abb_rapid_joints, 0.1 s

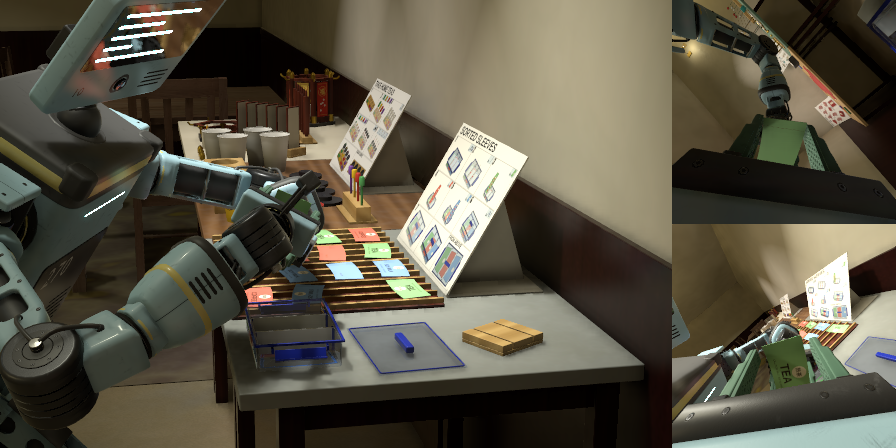R joints 92 48 -48 110 139 -44 -28, 497 -73 267, 0 100 -1, 89 0 -45, 69. L joints 102 39 -77 115 145 -18 141, 454 -52 191, -1 -100 0, 86 -1 -50, 56. Torso joints 306. Base. Camera 807 -1562 625, -16 96 -25, 99 16 0
T_ROB_R: MoveAbsJ [92.4,48.2,-47.5,110.0,139.3,-44.3,-28.4], vmax, fine, tool0;
T_ROB_R: g_MoveTo 69.0;
T_ROB_L: MoveAbsJ [101.7,39.4,-76.5,115.5,145.0,-18.3,140.7], vmax, fine, tool0;
T_ROB_L: g_MoveTo 56.2;
Set_torso [306.1];
Set_base [0.0,0.0,0.0];

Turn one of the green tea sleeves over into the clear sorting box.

T_ROB_R: MoveAbsJ [92.9,47.0,-48.5,110.3,137.9,-42.9,-27.4], vmax, fine, tool0;
T_ROB_R: g_MoveTo 66.0;
T_ROB_L: g_MoveTo 54.8;
Set_base [0.1,0.0,0.0];
